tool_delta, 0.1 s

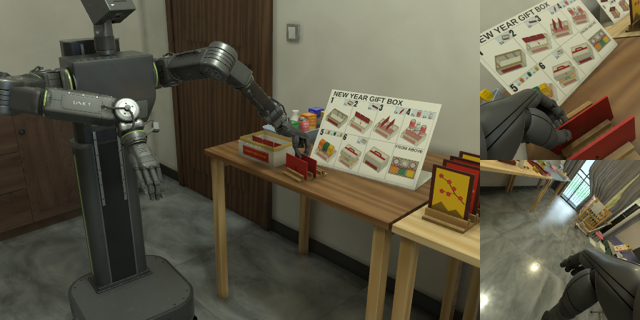R -234 461 1049, 0 100 0, 57 0 -82, 81, tips 13 -10 103, 18 89 104, 3 90 105, -11 90 102, -24 88 86. L 214 555 1532, 14 98 -16, -87 5 -49, 8, tips 13 -30 105, 20 -50 105, 5 -49 106, -8 -33 55, -18 -33 50. Base. Camera 1386, -1 35 94, 100 2 0

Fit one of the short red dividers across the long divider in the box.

R500500500 L499501502500500500492t500495500i500504500m500506500r500500499l500500500 B500500500
